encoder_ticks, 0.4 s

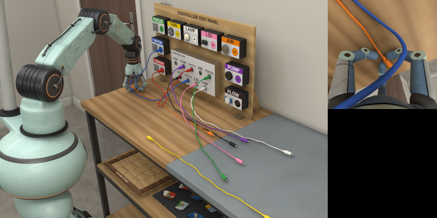R joints -28 60 62 -4 52 -83, 554 310 1, 0 1 -100, -39 92 1, 22, tips 0 -19 132, 17 9 133, -16 9 132. Torso joints 290. Base. Camera -433 -1264 828, 53 72 -45, 79 -62 -7
1729,2727,2756,2006,2637,1106,22,0,-19,132,17,9,133,-16,9,132,290,0,0,2048

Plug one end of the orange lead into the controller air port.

1729,2732,2755,2005,2634,1107,20,0,-17,132,14,8,132,-15,8,132,290,0,0,2048
